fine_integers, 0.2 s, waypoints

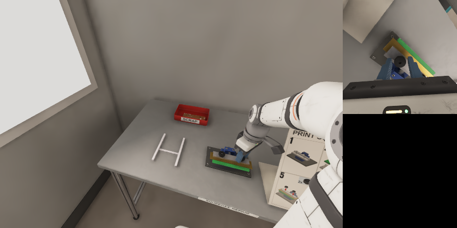R 424 -42 91, -1 0 -100, -71 70 1, 37. Camera 8 170 590, 78 18 -60, 23 -97 0
42391,-4166,9081,12084,-28950,-74,3660

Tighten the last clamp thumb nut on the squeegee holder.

42371,-4169,9040,19503,-24560,-50,3660
